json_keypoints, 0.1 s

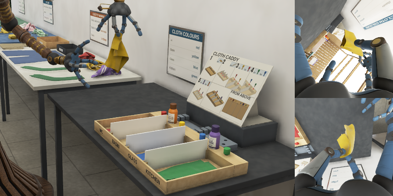R 682 -124 1214, 0 0 -100, 83 55 0, 1, tips 0 -4 176, 141 0 160, -1 16 178, -139 0 161. L 569 47 1010, 56 -83 0, 83 56 -1, 94, tips 0 57 179, 140 0 161, 0 -57 179, -139 0 161. Base. Camera -271 -2202 1521, 46 84 -29, 88 -48 3
{"right": {"points": [681.4, -123.6, 1333.6, 672.9, -129.6, 1213.6, 690.2, -118.2, 1213.6], "thumb": [0.0, -4.4, 175.8], "index": [140.5, -0.3, 160.3], "middle": [-0.7, 15.8, 178.0], "ring": [-138.9, 0.0, 161.1]}, "left": {"points": [502.1, 146.5, 1010.2, 616.3, 78.5, 1009.6, 521.2, 15.0, 1010.3], "thumb": [0.0, 57.2, 178.8], "index": [139.8, 0.3, 160.6], "middle": [0.1, -56.8, 178.6], "ring": [-138.7, -0.2, 161.3]}, "base": [0.0, 0.0, 0.000]}

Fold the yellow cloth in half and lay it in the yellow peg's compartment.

{"right": {"points": [681.5, -123.7, 1333.6, 673.3, -129.5, 1213.6, 690.0, -118.4, 1213.6], "thumb": [0.0, 3.4, 170.8], "index": [140.1, -0.3, 159.9], "middle": [0.0, 6.1, 173.1], "ring": [-140.0, 0.0, 160.1]}, "left": {"points": [502.1, 146.5, 1010.2, 616.4, 78.6, 1009.7, 521.1, 14.9, 1010.3], "thumb": [0.0, 57.2, 178.6], "index": [140.6, 0.3, 160.0], "middle": [0.1, -56.8, 178.8], "ring": [-140.0, -0.3, 160.1]}}
